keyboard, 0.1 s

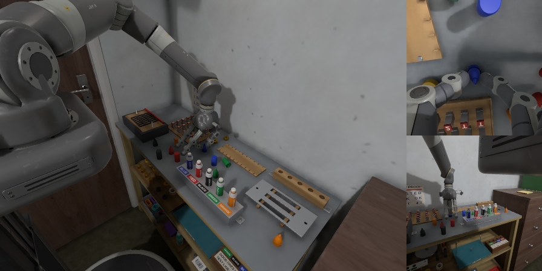R 16 546 746, -4 100 -2, -86 -4 -50, 14, tips 0 -20 176, 30 122 159, 0 18 178, -30 123 158. Base. Camera 584, 1 55 83, 100 -2 0

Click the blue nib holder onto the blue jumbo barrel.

> r2 s1 x14 index 0 -3 2 middle 0 -1 0 ring 0 -3 3
